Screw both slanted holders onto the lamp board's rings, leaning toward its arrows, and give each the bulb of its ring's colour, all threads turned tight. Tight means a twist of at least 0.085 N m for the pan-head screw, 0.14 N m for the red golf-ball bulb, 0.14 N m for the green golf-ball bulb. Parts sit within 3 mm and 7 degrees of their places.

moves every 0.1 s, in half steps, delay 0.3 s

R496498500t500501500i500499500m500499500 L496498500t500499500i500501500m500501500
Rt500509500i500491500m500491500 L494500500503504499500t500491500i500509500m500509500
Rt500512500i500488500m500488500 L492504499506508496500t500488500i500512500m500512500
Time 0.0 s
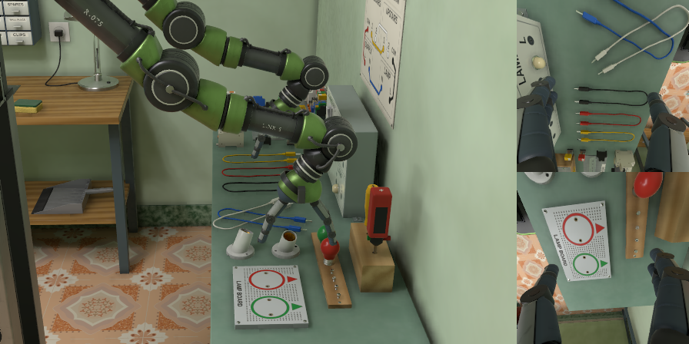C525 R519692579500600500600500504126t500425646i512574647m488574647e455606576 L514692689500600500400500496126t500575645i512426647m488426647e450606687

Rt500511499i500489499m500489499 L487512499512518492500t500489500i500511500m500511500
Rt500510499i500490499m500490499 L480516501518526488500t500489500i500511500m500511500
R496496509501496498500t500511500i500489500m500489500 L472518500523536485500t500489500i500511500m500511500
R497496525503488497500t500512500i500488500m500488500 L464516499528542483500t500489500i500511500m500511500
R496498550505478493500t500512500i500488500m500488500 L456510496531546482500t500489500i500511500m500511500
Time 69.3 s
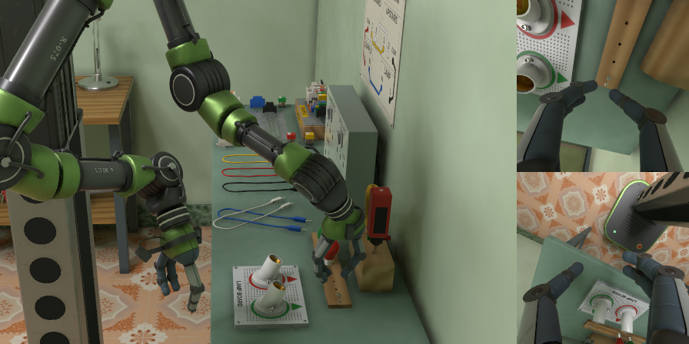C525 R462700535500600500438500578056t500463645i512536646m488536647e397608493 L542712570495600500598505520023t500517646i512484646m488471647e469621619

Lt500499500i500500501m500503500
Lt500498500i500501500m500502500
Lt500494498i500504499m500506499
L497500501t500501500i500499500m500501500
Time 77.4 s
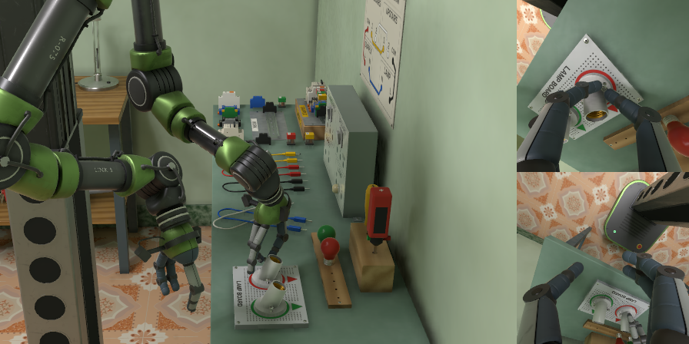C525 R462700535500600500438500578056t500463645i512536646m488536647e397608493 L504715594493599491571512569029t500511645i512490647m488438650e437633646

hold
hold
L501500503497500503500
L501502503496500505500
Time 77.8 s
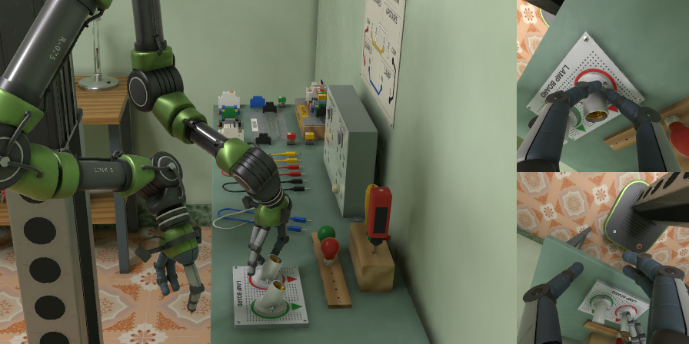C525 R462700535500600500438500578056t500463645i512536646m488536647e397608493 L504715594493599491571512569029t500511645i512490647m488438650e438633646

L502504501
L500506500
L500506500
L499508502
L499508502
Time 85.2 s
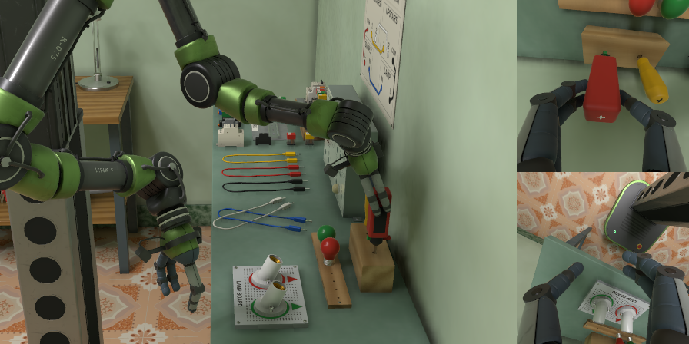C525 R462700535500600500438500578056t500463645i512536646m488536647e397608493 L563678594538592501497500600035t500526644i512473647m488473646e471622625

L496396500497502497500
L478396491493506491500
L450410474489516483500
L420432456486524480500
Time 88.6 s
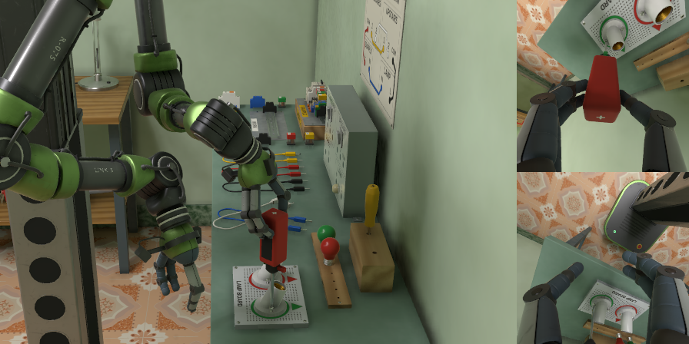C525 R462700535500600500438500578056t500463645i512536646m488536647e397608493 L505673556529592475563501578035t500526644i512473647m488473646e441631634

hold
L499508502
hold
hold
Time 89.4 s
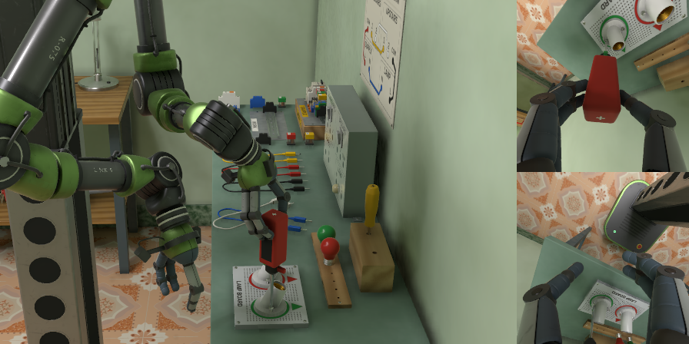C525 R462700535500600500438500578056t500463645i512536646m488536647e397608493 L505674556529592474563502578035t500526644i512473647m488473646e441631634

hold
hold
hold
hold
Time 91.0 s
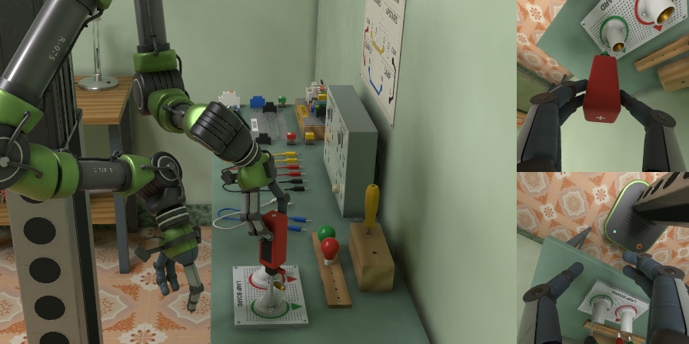C525 R462700535500600500438500578056t500463645i512536646m488536647e397608493 L505674556529592475563502578035t500526644i512473647m488473646e441631634

L499508504
hold
hold
hold
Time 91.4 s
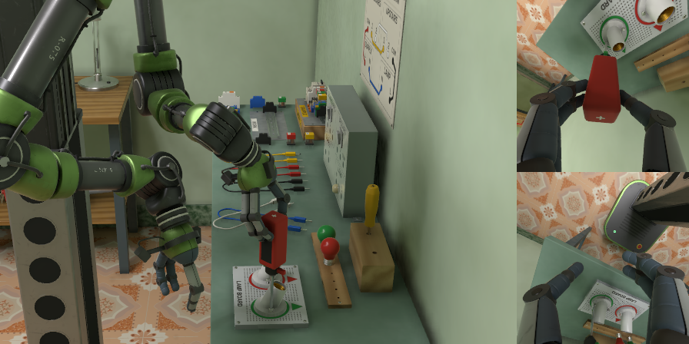C525 R462700535500600500438500578056t500463645i512536646m488536647e397608493 L505674556529592475563502578035t500526644i512473647m488473646e441631634

hold
hold
L499508504t500472489m500526491
hold
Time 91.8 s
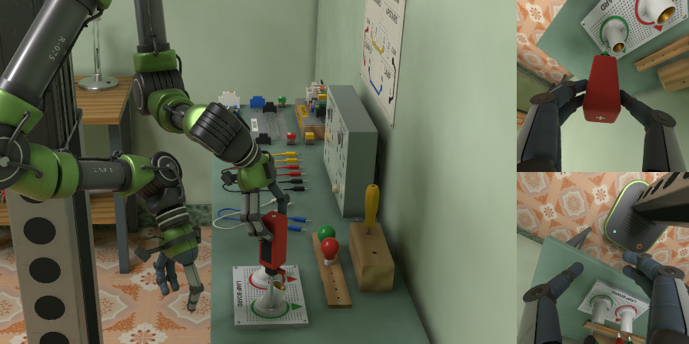C525 R462700535500600500438500578056t500463645i512536646m488536647e397608493 L505675556529592475563502578035t500526644i512473647m488473646e441631634

hold
L499508504
hold
hold
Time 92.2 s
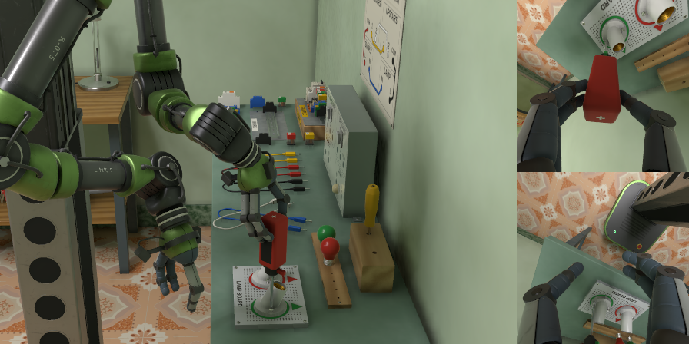C525 R462700535500600500438500578056t500463645i512536646m488536647e397608493 L505675556529592475563502578035t500526644i512473647m488473646e441631634

hold
hold
L500508504
hold
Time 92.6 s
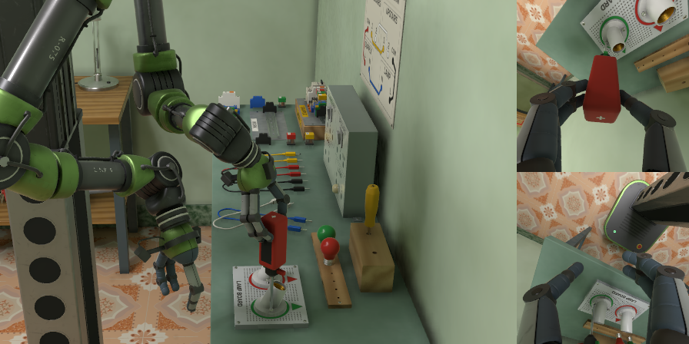C525 R462700535500600500438500578056t500463645i512536646m488536647e397608493 L505675556529592475563502578035t500526644i512473647m488473646e441631634

hold
L499508504
hold
hold
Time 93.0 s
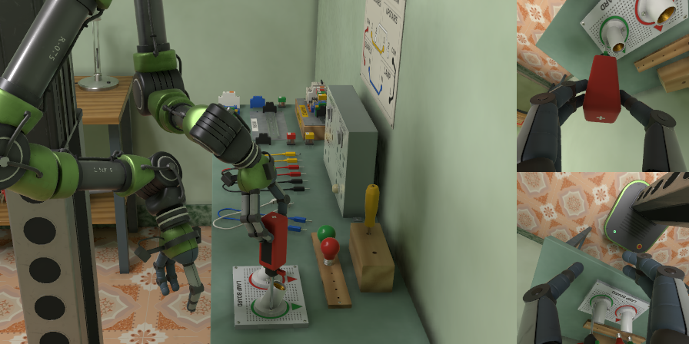C525 R462700535500600500438500578056t500463645i512536646m488536647e397608493 L505675556529592474563502578035t500526644i512473647m488473646e441631634

hold
hold
hold
hold
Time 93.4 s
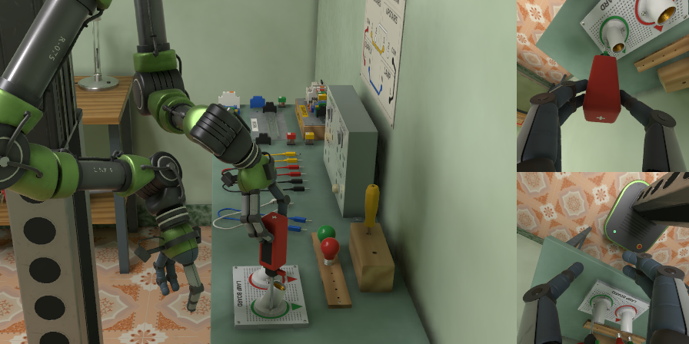C525 R462700535500600500438500578056t500463645i512536646m488536647e397608493 L505675556529592474563502578035t500526644i512473647m488473646e441631634

hold
Li500528489
hold
hold
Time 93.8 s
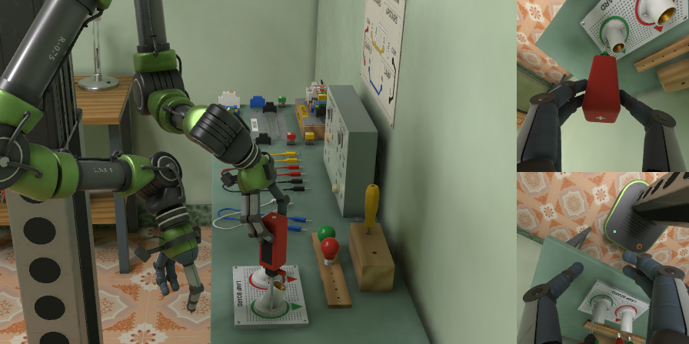C525 R462700535500600500438500578056t500463645i512536646m488536647e397608493 L505675556530592475562502578035t500526644i512473647m488474646e441631634

hold
hold
hold
hold
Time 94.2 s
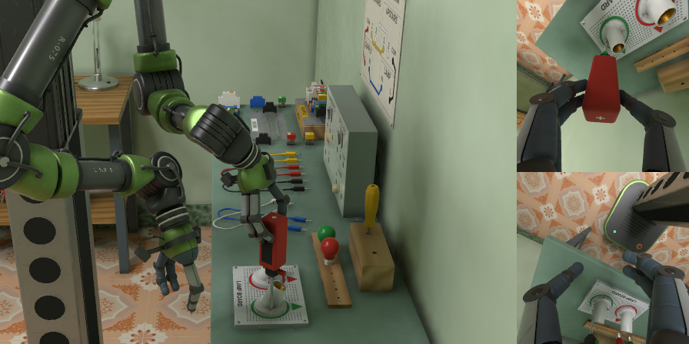C525 R462700535500600500438500578056t500463645i512536646m488536647e397608493 L505675556530592475562502579035t500526644i512473647m488474646e441631634

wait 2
L499504504500498500500
L499498504500494500500
L497492501502494501500
L497484501502496501500
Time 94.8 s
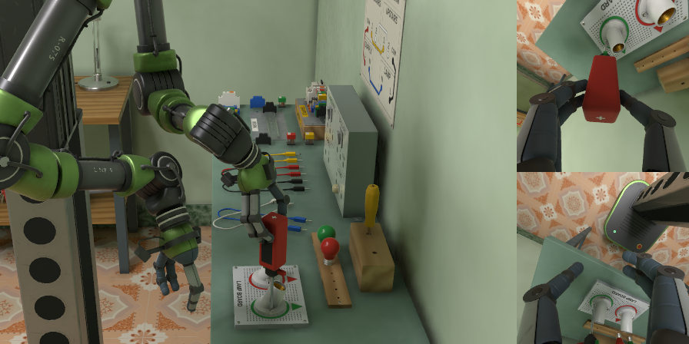C525 R462700535500600500438500578056t500463645i512536646m488536647e397608493 L505675556530592475562502579035t500526644i512473647m488474646e441631634

L495470502
L485454505
L463446513500502500500
L446442524500504500500
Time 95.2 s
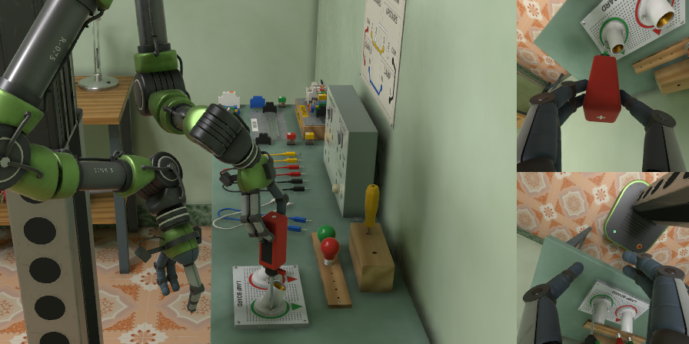C525 R462700535500600500438500578056t500463645i512536646m488536647e397608493 L505673556530592476559501581035t500526644i512474646m488474646e442631633

L455458549500506500500
L482480570500506500500
L520508570500506500500
L545526550
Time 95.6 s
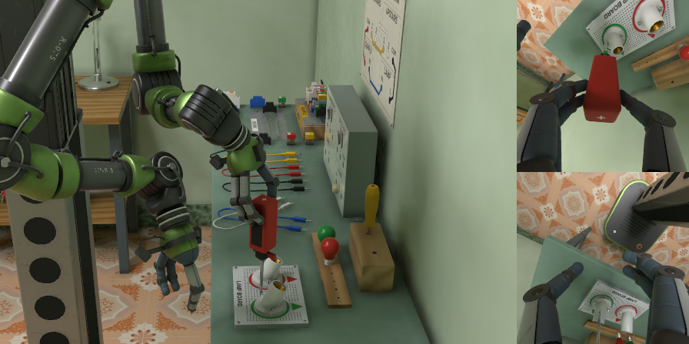C525 R462700535500600500438500578056t500463645i512536646m488536647e397608493 L498664559530592476560501580035t500526644i512474646m488474646e439632637

L544536525
L527538513500502500500
L509524504
L501510503
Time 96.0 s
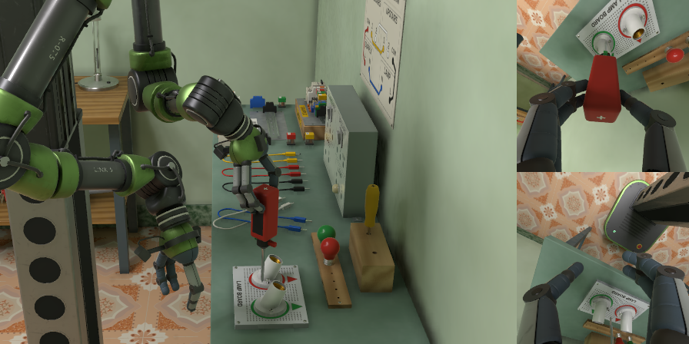C525 R462700535500600500438500578056t500463645i512536646m488536647e397608493 L503668569529592475563502578035t500526644i512474646m488474646e437633644

hold
hold
hold
L499502502
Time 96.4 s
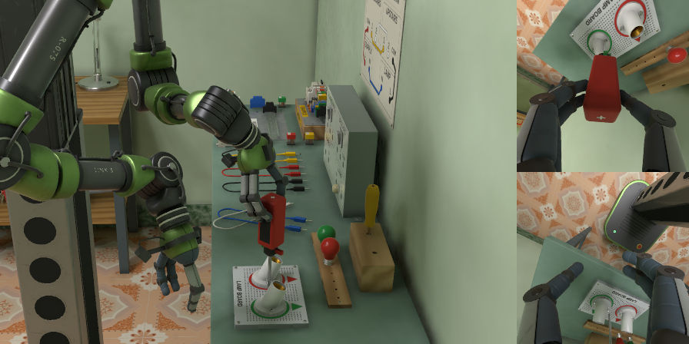C525 R462700535500600500438500578056t500463645i512536646m488536647e397607493 L505671569529592475563501577035t500526644i512474646m488474646e437633644

L498506499499500497500
L498510499
L497510501
L499508504
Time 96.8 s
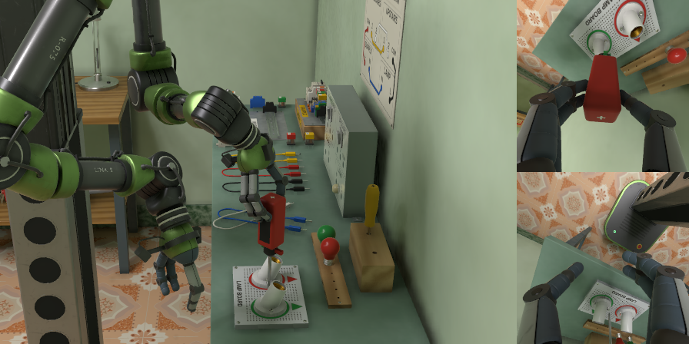C525 R462700535500600500438500578056t500463645i512536646m488536647e397608493 L505672569529592475563501578035t500526644i512474646m488474646e437633645

L499508504
L499508502
L499508502
hold
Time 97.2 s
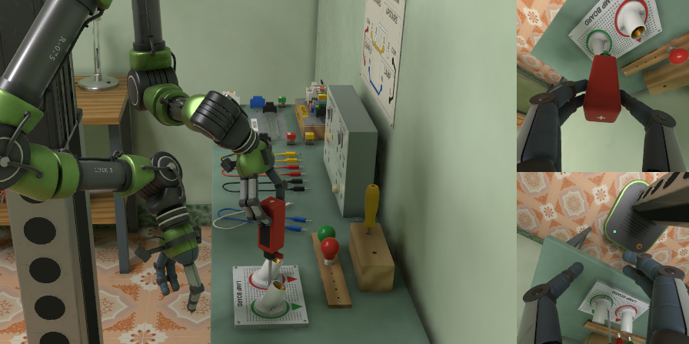C525 R462700535500600500438500578056t500463645i512536646m488536647e397608493 L505674569530592474563501577035t500526644i512474646m488474646e436633645

hold
hold
hold
L499508504
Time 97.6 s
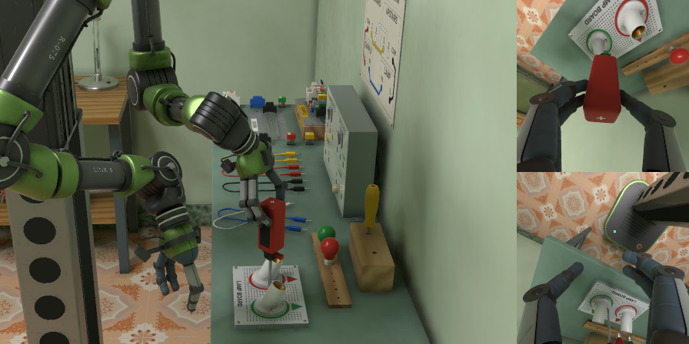C525 R462700535500600500438500578056t500463645i512536646m488536647e397607493 L505674569530592474563501578035t500526644i512474646m488474646e436633645

hold
hold
hold
L499508502t500472490m500526490
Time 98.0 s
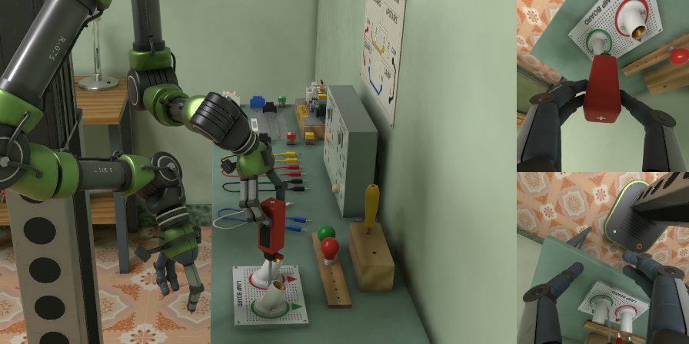C525 R462700535500600500438500578056t500463645i512536646m488536647e397608493 L505674569530592474563501578035t500526644i512474646m488474646e436633645

hold
L499508502
hold
L499510504
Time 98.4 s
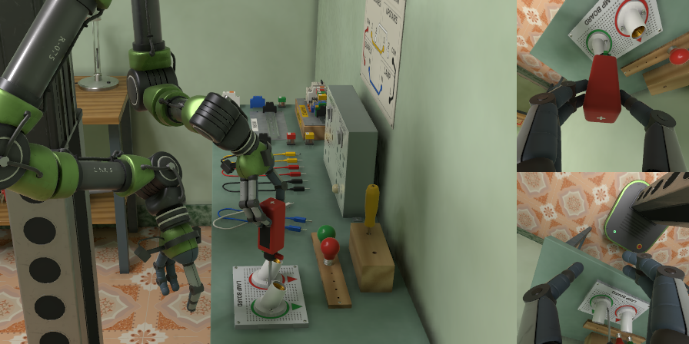C525 R462700535500600500438500578056t500463645i512536646m488536647e397608493 L505674569530592474563501578035t500526645i512474646m488474646e436633645

hold
hold
hold
L499510502
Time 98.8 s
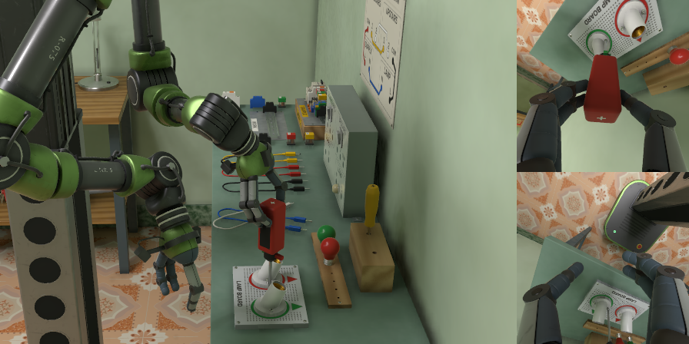C525 R462700535500600500438500578056t500463645i512536646m488536647e397608493 L505674569530592474563501578035t500526645i512474646m488474646e436633645

hold
hold
hold
hold
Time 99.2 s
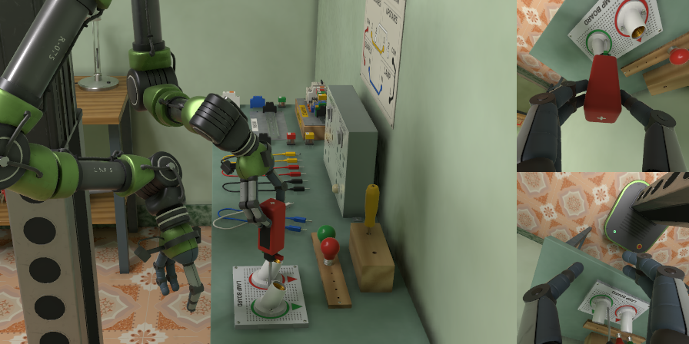C525 R462700535500600500438500578056t500463645i512536646m488536647e397608493 L505675569530592474563501578035t500526645i512474646m488474646e436633645

hold
hold
L499508504
hold
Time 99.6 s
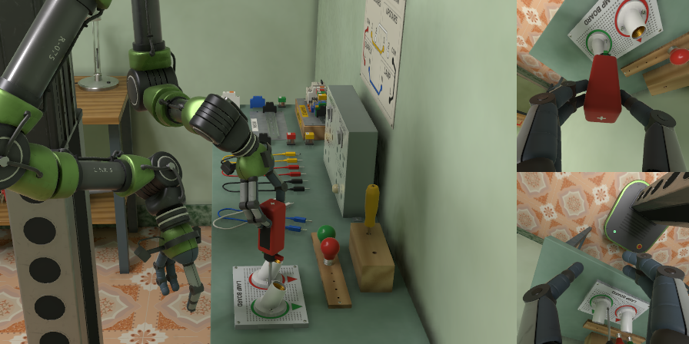C525 R462700535500600500438500578056t500463645i512536646m488536647e397608493 L505675569530592474563501578035t500526645i512474646m488474646e436633645

hold
hold
L499508502
hold
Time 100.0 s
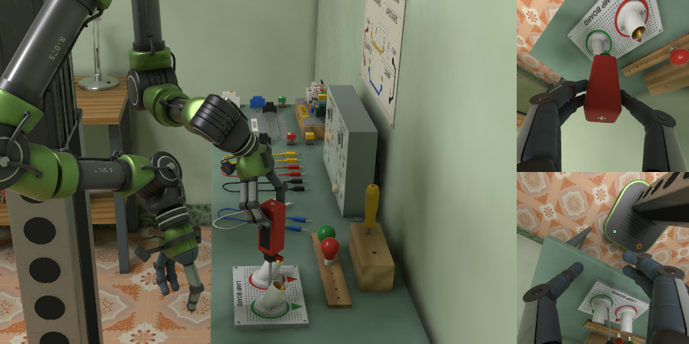C525 R462700535500600500438500578056t500463645i512536646m488536647e397608493 L505675569530592474563501578035t500526645i512474646m488474646e436633645

hold
L497508503
hold
L499510504
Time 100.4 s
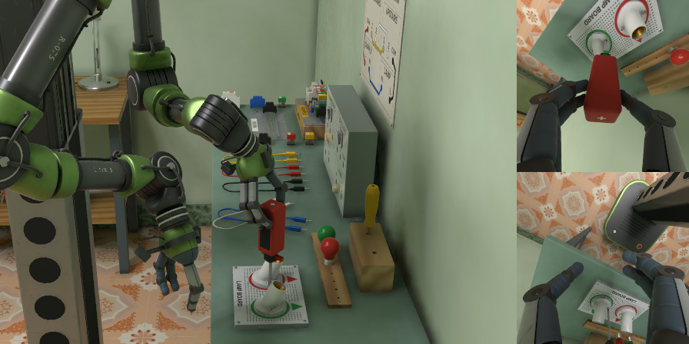C525 R462700535500600500438500578056t500463645i512536646m488536647e397608493 L505675569530592474563501578035t500526645i512474646m488474646e436633645

hold
hold
hold
hold
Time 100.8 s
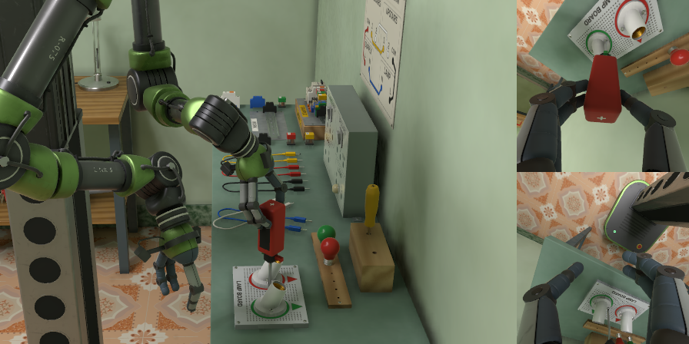C525 R462700535500600500438500578056t500463645i512536646m488536647e397607493 L505675569530592474563501578035t500526645i512474646m488474646e436633645

hold
hold
hold
hold
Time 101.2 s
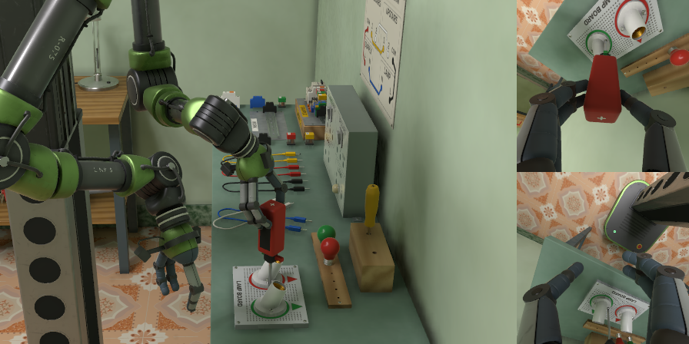C525 R462700535500600500438500578056t500463645i512536646m488536647e397608493 L505675569531592474563501578035t500526645i512474646m488474646e436633645

L497510501
hold
hold
L499510504
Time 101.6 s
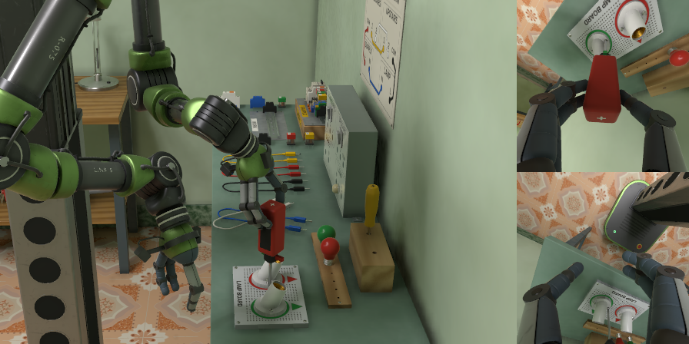C525 R462700535500600500438500578056t500463645i512536646m488536647e397608493 L505675569531592475562501579035t500526645i512473646m488474646e436633645

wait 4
L499506504501498503500
L497502501501494503500
L497496501502494501500
L499488502500498500500
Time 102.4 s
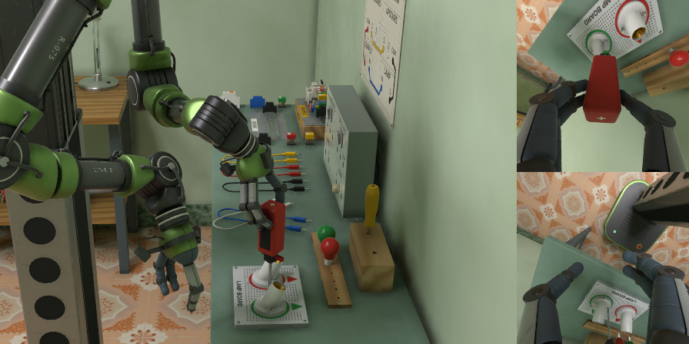C525 R462700535500600500438500578056t500463645i512536646m488536647e397608493 L505675569531592475562501579035t500526645i512474646m488474646e436633645

L498476506
L499464513
L497458531498504499500t500469486i500525491m500524492
L494470555500506500500
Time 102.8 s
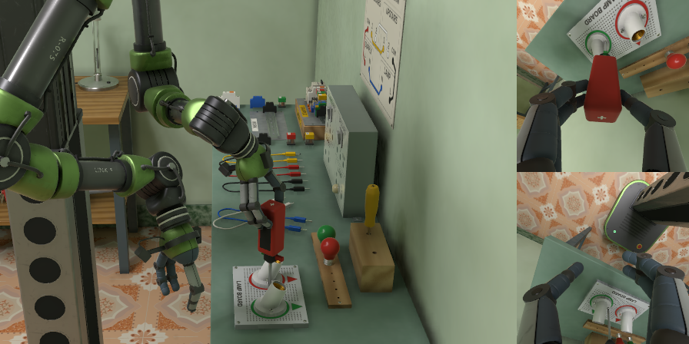C525 R462700535500600500438500578056t500463645i512536646m488536647e397608493 L505675569531592477559500581036t500527645i512474646m488474646e437633644

L494482566500508500500
L496492565500508500500
L497506546
L498516523
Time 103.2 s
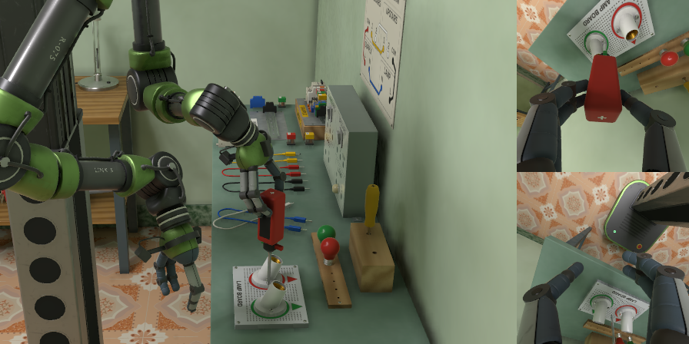C525 R462700535500600500438500578056t500463645i512536646m488536647e397608493 L504669575531592476561501580035t500526645i512474646m488474646e434633650

L497516507
hold
hold
hold
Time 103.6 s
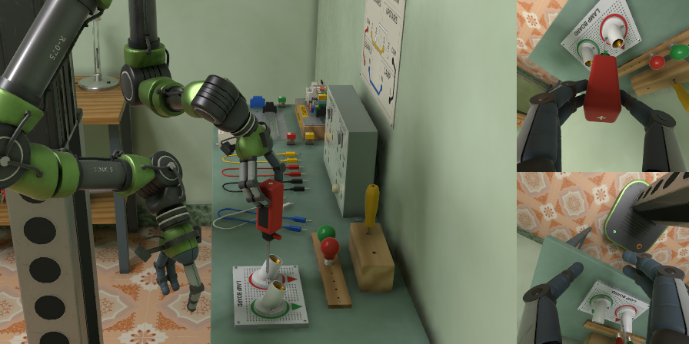C525 R462700535500600500438500578056t500463645i512536646m488536647e397608493 L504670582530592475563501578035t500526645i512474646m488474646e431633654

L499498502
hold
L499500502
L499504502
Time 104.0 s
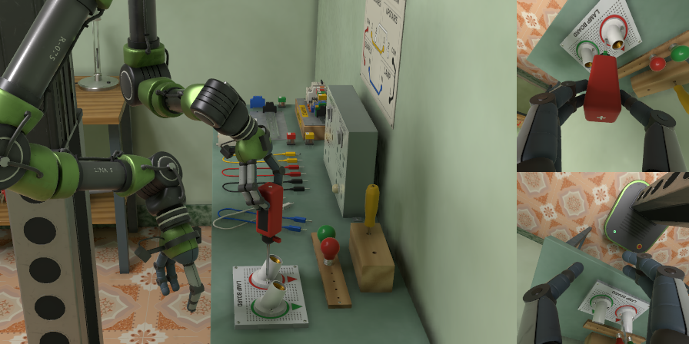C525 R462700535500600500438500578056t500463645i512536646m488536647e397607493 L504671582530592475563501578035t500526645i512474646m488474646e431633654

L499508502
L499508502
L499508502
L499508502
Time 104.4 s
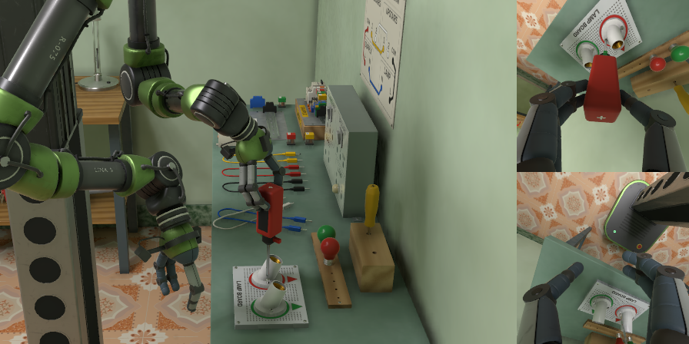C525 R462700535500600500438500578056t500463645i512536646m488536647e397608493 L504672582530592475563501578035t500526645i512474646m488474646e431633654

L499508502
L497510501
hold
hold
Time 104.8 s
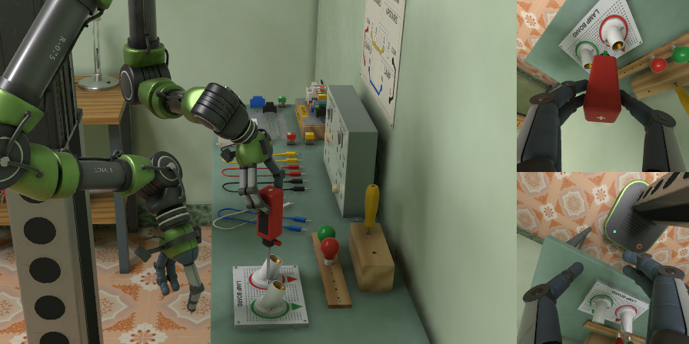C525 R462700535500600500438500578056t500463645i512536646m488536647e397607493 L504673582530592475563501578035t500526644i512474646m488474646e431633655

Lt500471488i500526491m500526491
hold
hold
hold
